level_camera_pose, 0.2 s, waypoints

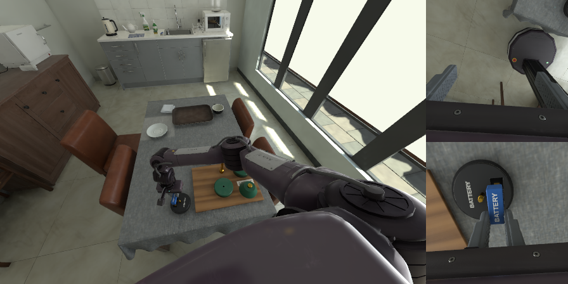R -196 728 279, 0 100 0, -100 0 1, 19. L -475 231 -44, 0 100 0, 90 0 43, 110. Base. Head -26 49. Camera 809, 0 75 66, 100 0 0
R451682320500600500400500501019 L381558239500600500590500543110 B500500500 E500500

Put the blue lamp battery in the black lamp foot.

R450682319500600500400500502000
